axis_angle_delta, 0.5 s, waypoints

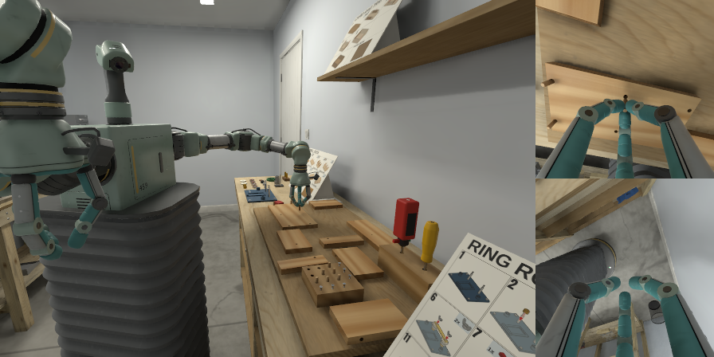R 251 -418 315, 0 0 -100, -59 -81 0, 16, tips 0 -16 147, 14 8 146, -14 8 146. L 513 468 84, 0 0 -100, 91 -42 0, 4, tips 0 10 146, 8 -4 147, -10 -5 146. Base. Camera 558 -668 462, -16 96 -22, 99 17 -1

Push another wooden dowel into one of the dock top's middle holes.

right position: 0.0 0.0 0.0; rotation: -0.14 -0.95 -0.29 0.5; gripper: 1.6; thumb: 0.0 0.0 0.0; index: 0.0 0.0 0.0; middle: 0.0 0.0 0.0
left position: 0.0 0.1 -1.7; rotation: -0.83 0.55 0.01 0.4; gripper: 0.0; thumb: 0.0 -0.1 -0.1; index: -0.3 0.2 -0.1; middle: 0.2 0.1 -0.1
base: 0.0 0.0 0.0
